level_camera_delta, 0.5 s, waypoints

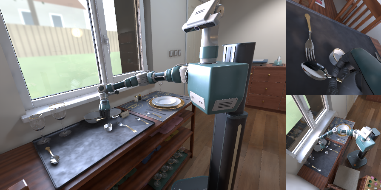R -277 446 869, 1 100 -7, 26 -7 -96, 0, tips 18 37 106, 19 53 107, 6 44 67, -10 40 60, -21 39 54. Base. Camera 1245, -2 31 95, 100 7 0

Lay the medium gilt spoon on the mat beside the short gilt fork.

R501466500500500500500t500505498i500495498m500501495r500501497l500501498 B500500500
